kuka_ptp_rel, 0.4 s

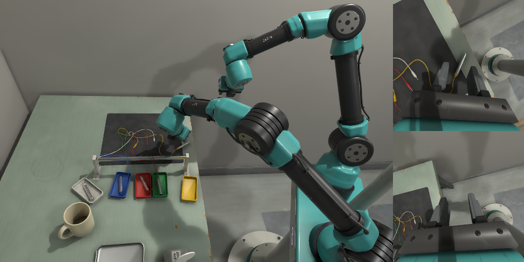R joints -5 23 104 116 -63 110, 555 -303 237, 20 -54 -82, -94 -33 -1, 40. L joints -23 61 70 16 51 90, 688 -111 82, -12 -51 -85, -97 23 -1, 40. Camera 496 637 896, 12 -70 -71, -95 -28 12

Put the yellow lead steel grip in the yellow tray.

L: PTP_REL {A1 -0.64, A2 0.91, A3 0.35, A4 0.78, A5 0.40, A6 -2.20}
